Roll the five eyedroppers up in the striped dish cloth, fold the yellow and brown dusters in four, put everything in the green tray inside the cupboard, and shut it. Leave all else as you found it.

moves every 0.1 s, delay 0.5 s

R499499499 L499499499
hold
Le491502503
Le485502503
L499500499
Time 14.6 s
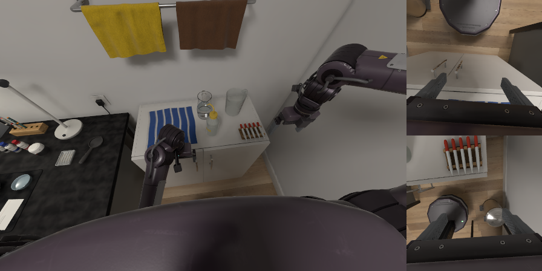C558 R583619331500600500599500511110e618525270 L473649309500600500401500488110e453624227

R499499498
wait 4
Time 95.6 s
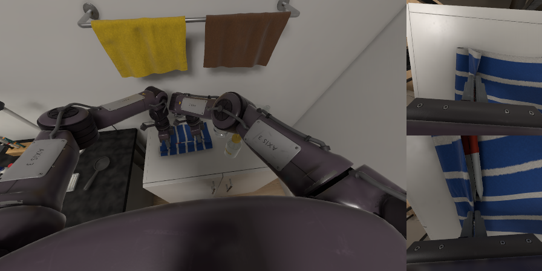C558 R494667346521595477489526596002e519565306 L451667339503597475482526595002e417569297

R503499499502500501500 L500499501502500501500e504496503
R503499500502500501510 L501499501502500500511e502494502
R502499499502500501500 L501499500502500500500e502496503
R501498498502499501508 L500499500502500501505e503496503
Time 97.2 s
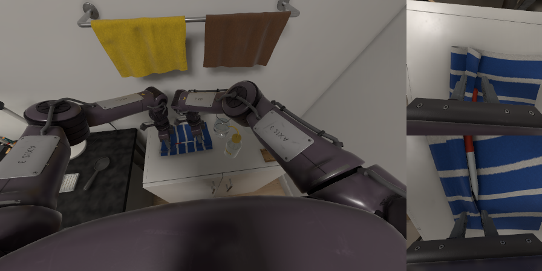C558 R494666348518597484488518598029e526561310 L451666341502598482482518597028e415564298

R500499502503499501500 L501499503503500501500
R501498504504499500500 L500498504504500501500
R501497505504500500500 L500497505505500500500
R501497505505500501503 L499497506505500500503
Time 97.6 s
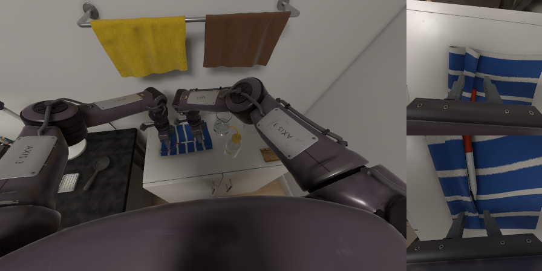C558 R494666349517598487486516598037e528560311 L450666342502599485482515597036e413564297

R501497504505499501500 L500498505505500501500
R501497504505499501504e505504502 L500497504505500501504
R501497503504499501500 L501496503504500501500
R502497501504499500503 L500496502505500501503
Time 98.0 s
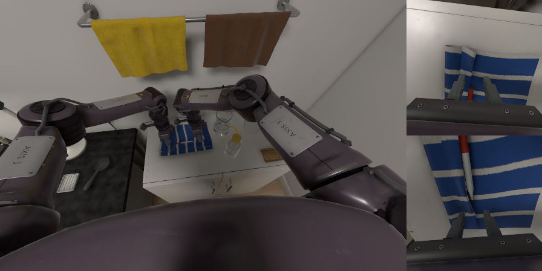C558 R494666351516598491485511598037e529559312 L450666344501599489482511598036e412563297

R501494500506499500500 L500494500506500501500
R501491499508499501504 L500491498507500501504e490492496
R501487496508499501500 L501487496508500501500
R502485494508499501500 L502485495508500501500
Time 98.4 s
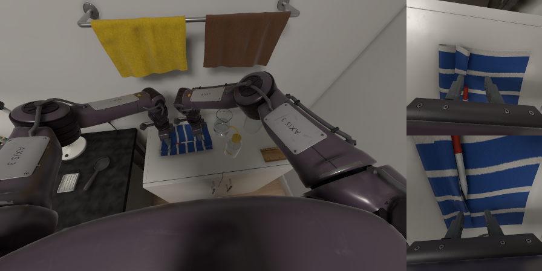C558 R494665354515599499485504599041e532558313 L450665347500600497482503598040e410563296

R502485493507499501500 L502485494507500500500
R502487493505499501500 L501488493506500500500
R501492496 L501493495
R501498498501500500503 L501497498501500501503
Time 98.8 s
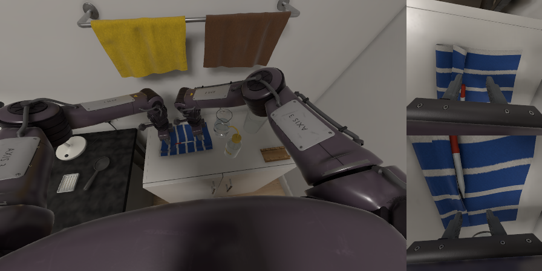C558 R494663355515599508483495598048e537555315 L450663348499600506482494598047e406560294

hold
hold
hold
hold
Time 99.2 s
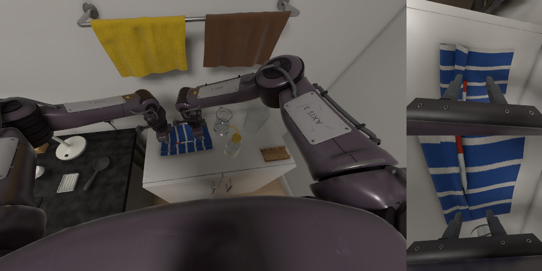C558 R494656353513597518482485597048e543549316 L450657346498599517482483597047e399557291

hold
hold
hold
hold
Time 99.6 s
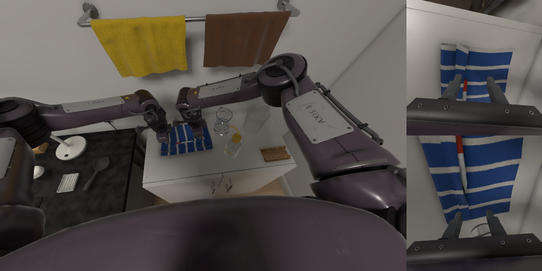C558 R494656352513597519482484597051e544549316 L450656345498598518482482597050e399557290

R500499500
R499500501
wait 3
R503504492497501499493 L501504491497500499493
R505509486494501497500 L501509482493501499500
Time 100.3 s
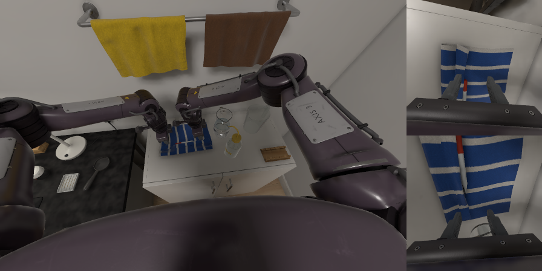C558 R494656352513597519482484597051e543549316 L450656345498598518482482597050e399557291

R504513484492501497500 L500512480491501499500
R504514485492502497500 L501514482491501499500
R504513488493502497493 L501514486493501499500
R503511492494501497500 L501512490494500500493
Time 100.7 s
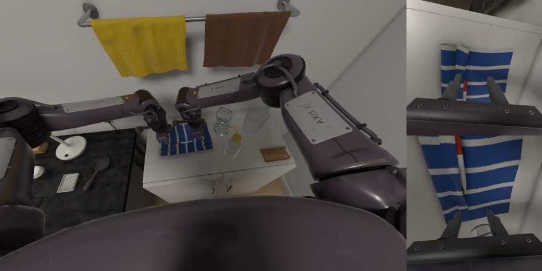C558 R493656353513597519481484597051e543549316 L450656345498598518482482597050e399557291

R502511494497500498493 L501511494
R502511495e493506497 L501512496499500500493
R501512496500500501493 L501512497
R501511498 L501511498500500500493
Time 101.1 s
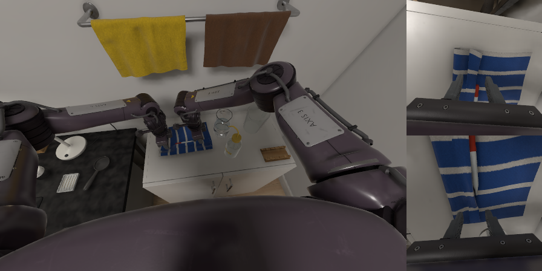C558 R495662347518598508483495598044e540554316 L450661338500600506483494598043e400559291

R501507502500500500493 L500508501
R500502505 L500503506501500500493
R500500508500500500494 L500500508
R500499509 L500499508500500500494
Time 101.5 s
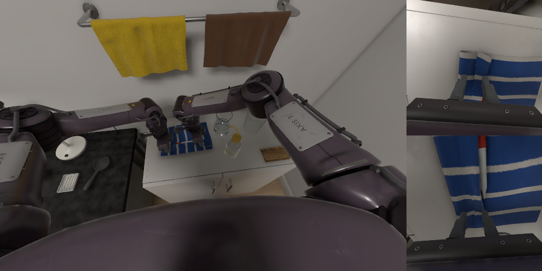C558 R496667344521598502484501599030e536558314 L450667335500600500483500599029e402563291

R500499509500500500497 L500499509
R500499509 L500498510500500500497
R500499510501500500497 L500499510
R500500510 L499499511500500501497
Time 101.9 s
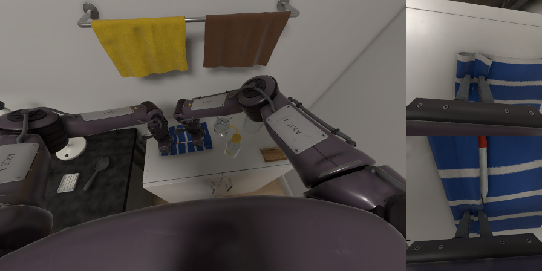C558 R495671345520598502484501599016e534560314 L450671336500600500483500599015e403565292

R500500510 L499499510
R500499509e490512494 L500499510
R501499509 L499499510
R501500509 L500499510501500500500
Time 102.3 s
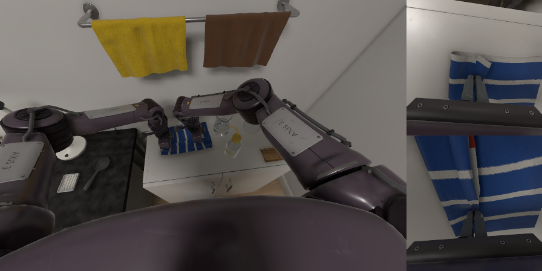C558 R495671350521598502484502599003e531562313 L450671340500600500483500599003e406565293

R500499509 L500499509
R500498506502500501500 L500498507502500500500
R502495503504499501500 L500495503504500500500
R502492501505499500500 L500491501505500501500e494493498
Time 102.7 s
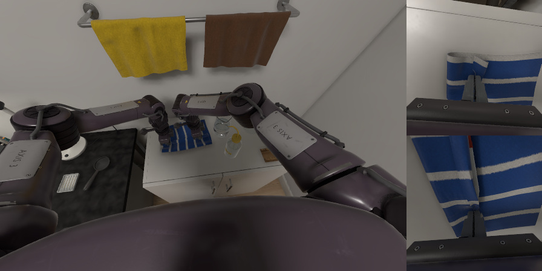C558 R494671355521598503484501599001e528564311 L449671346500600500483500599001e409565295

R502488500506499500500 L501488500506500501500e493492498
R501485500506499501500 L500485500506500501500e491491497
R502485499505499501500 L501484500506500501500
R501486499504499501500 L501485500505500500500
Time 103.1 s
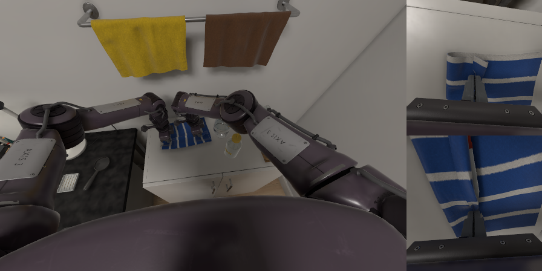C558 R494671359520598503484500599001e525567309 L449671350500600501483499599001e411565296

R501491500503499501500 L501490501
R501496499
R501499498500500500500 L501500499
hold
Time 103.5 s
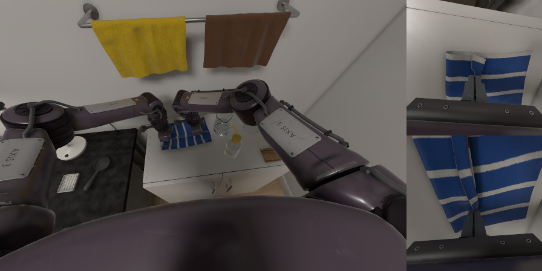C558 R494666360520597512482492598001e531561312 L448666351499600509483490598001e407562294

hold
R501499499
L501499498
L501499498
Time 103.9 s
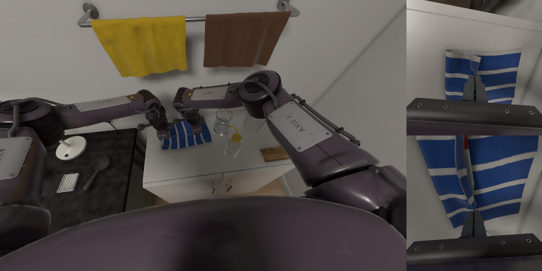C558 R494662360518597516481487597001e535557314 L448662351499599514483486598001e404559293

hold
hold
R501496489499501502510 L502499498499500501510
R502493478497502504532 L503498496497500500526
R504490469495502507500 L506498495496499499500
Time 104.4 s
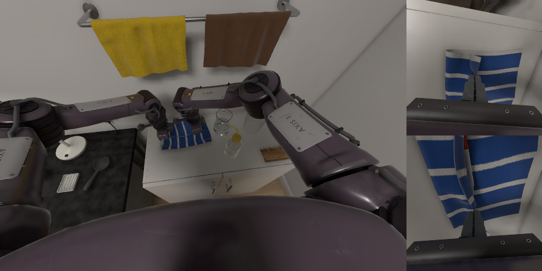C558 R494663360519597516481488597001e534557314 L448662351499599514483486598001e404559293

R503487461493503509540 L508498494494499500540
R503486457492503510540 L509498493493499500535
R504487454492504510540e536495502 L509498494493499499540
R507487455494506507540 L513500495
R511488456497507503540 L518500496498499500530
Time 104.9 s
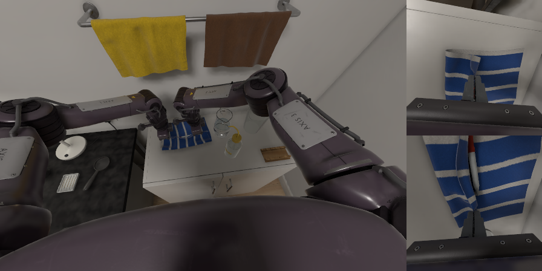C558 R494661356516598514483489598001e539556315 L449662350499599511483489598001e405559294

R519490459499508500540 L521500496
R524491461499509500538 L523500497500499500517
R528492464500510500500 L524502497
R530494466500510500500e529496493 L523502497
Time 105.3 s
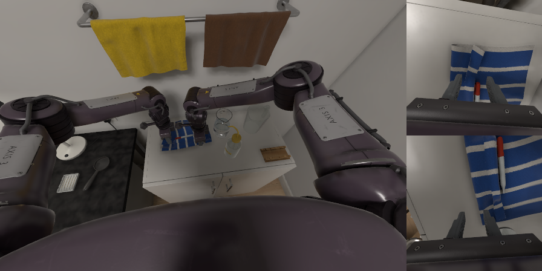C558 R495656338502600503489498599043e556553317 L452662348500600502482498598056e409560296

R530495471499509500500e529497491 L520502497
R529496477499509500500e528501489 L516501497
R525498483500508500500e525499490 L512501498
R522500486500506499500 L509502497
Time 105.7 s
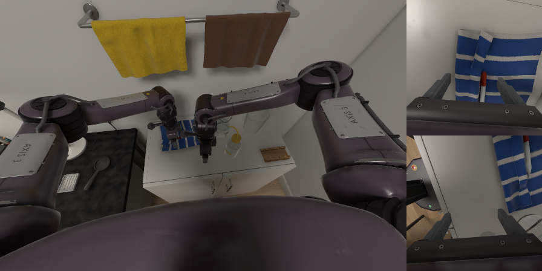C558 R502652320499600500501500600101e569552315 L461663347500600500480500598098e415562298

R516499491500505499500 L507501498
R511499493499503500500 L505501498
R506499496
hold
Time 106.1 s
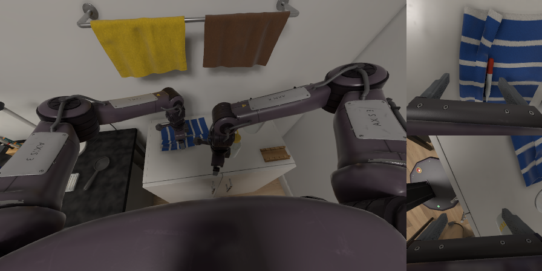C558 R515649308499600500516500599110e582551311 L470664346500600500480500598098e421563300

hold
hold
hold
hold
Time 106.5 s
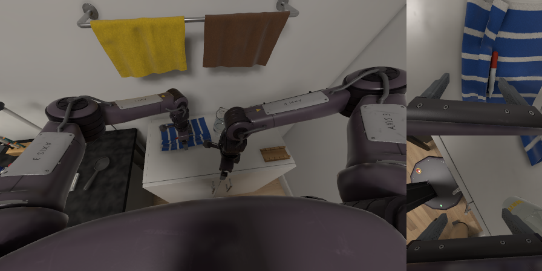C558 R522649304499600500523500597110e590551308 L473665346500600500480500598098e423564301

R498499499 L498499499
hold
hold
hold
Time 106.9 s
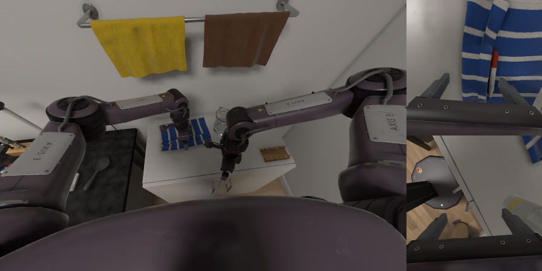C558 R523649303499600500523501597110e591551307 L473665346500600500480500598098e423564301

L498500504499499500493
L496501509499498500500
L497503509498498500500
L497504508498498500500
L498504505499499500493
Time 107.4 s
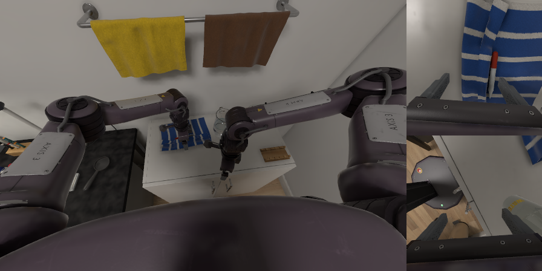C558 R523649304499600500523501597110e590551308 L473665346500600500480500598098e423564301

L498503502
L499502501500500499493
L499503501
L500504500500500500493
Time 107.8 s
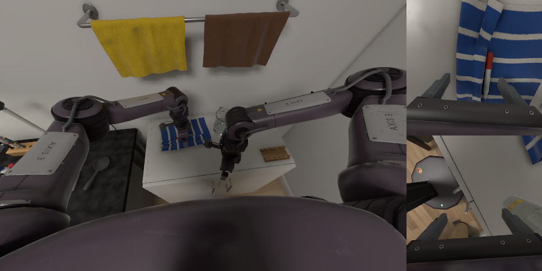C558 R523649304499600500523501597110e590551308 L472666349500600498478502598091e426565301

L500503500
L499501500500500500493
hold
L499500498501500500493
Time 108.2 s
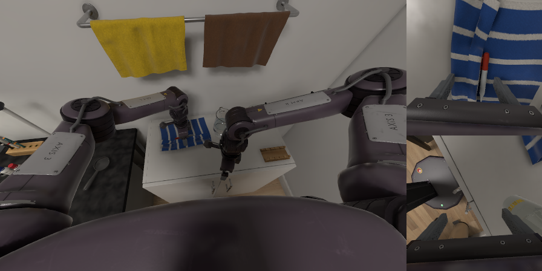C558 R523649303499600500523501597110e590551308 L471667351500600496477504597077e429566302

hold
hold
hold
L499499501
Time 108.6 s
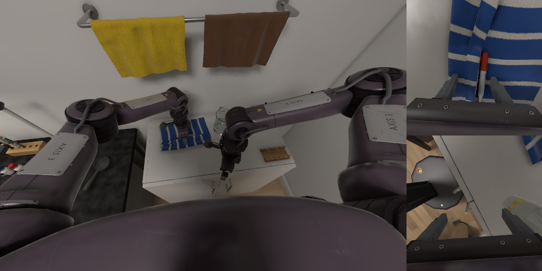C558 R523649303499600500523501597110e590551307 L471669352500600496477504597063e430567302

L498499504
L498499505
L498499505
L498499505
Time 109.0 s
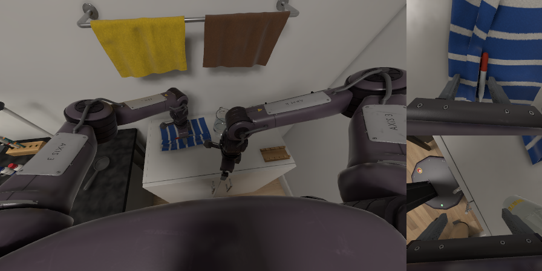C558 R523649304499600500523501597110e590551308 L471669352500600497477503597056e430567302

L498499505
L498499504
L498499504
L498499504
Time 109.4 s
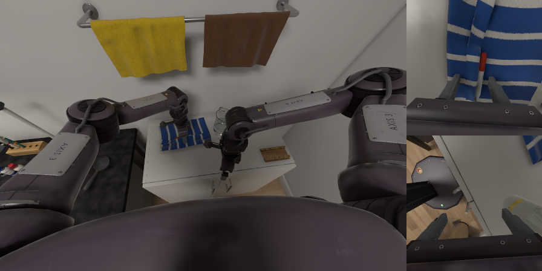C558 R523649304499600500523501597110e590551308 L471669354500600497477503597056e431567302

L498499504
hold
L499499499
hold
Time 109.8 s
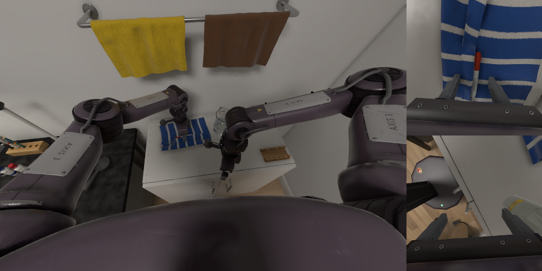C558 R523649303499600500523501597110e590551307 L470669356500600497477503597056e434567302

hold
hold
hold
hold
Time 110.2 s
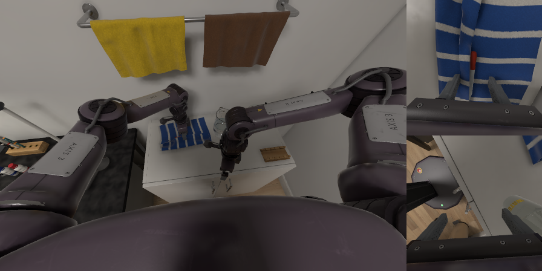C558 R523649303499600500523501597110e590551307 L470669359500600497477503597056e436567302

L498499502
L497499506
L497499508
L497499508
L497500507500500500500
L497499507
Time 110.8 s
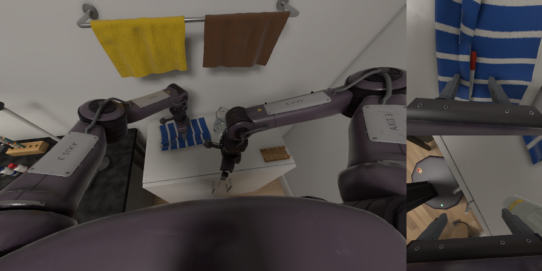C558 R523649303499600500523501597110e590551307 L470669359500600497477503597056e436567302

L497499506501500500500e526506496
L498499506502500500500e516504497
L497499506503500501500e511504497
L497499505503500501500
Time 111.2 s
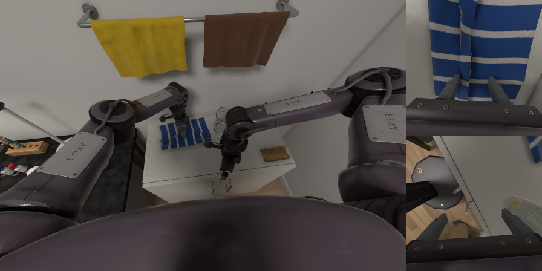C558 R523649303499600500523501597110e590551307 L469669363500600497477503597056e443568302

L497500501
hold
hold
hold
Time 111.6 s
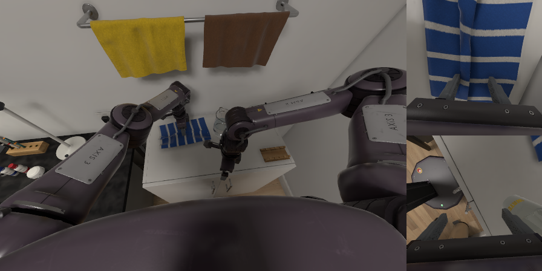C558 R522649303499600500523501597110e590551308 L468669368500600498477502597056e453571301

hold
hold
hold
hold
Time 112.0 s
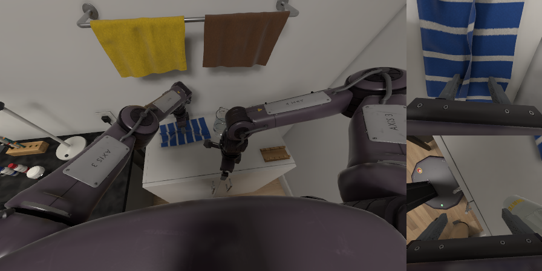C558 R522649304499600500523501597110e590551308 L467669370500600499477500597056e455571300

hold
L498502491500499500500
L500501487
L500501486501500500500
L501500488
L501499488
L502498487
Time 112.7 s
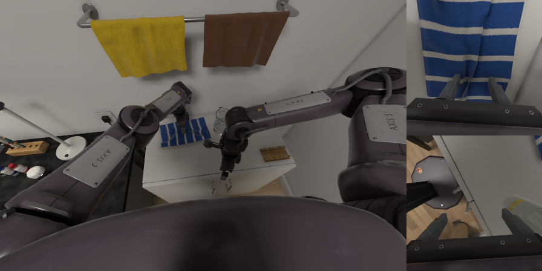C558 R523649304499600500523501597110e590551308 L467669370500600499477500597056e455571300

L502498487e488495501
L502497488
L501494490
L501490491500500500518
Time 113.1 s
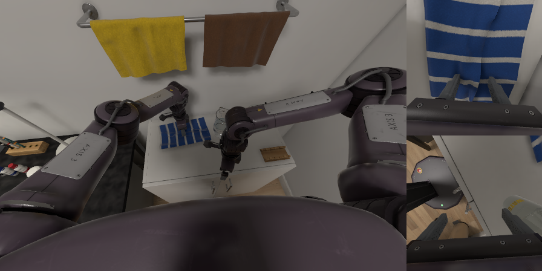C558 R523649304499600500523501597110e590551308 L468669365500600500476500597056e443568302

L502491488
L502495485500500500534
L503497483
L502497483500500499540
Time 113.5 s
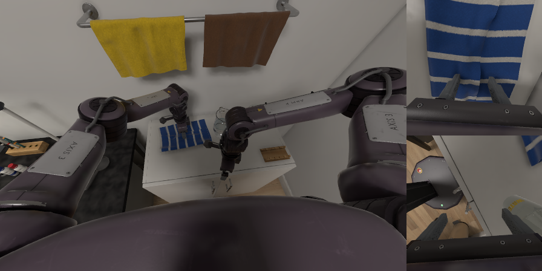C558 R523649303499600500523501597110e590551307 L469669361499600500477500597056e436566302

L502498484500500500527
L502499486500500500500
hold
L500500497
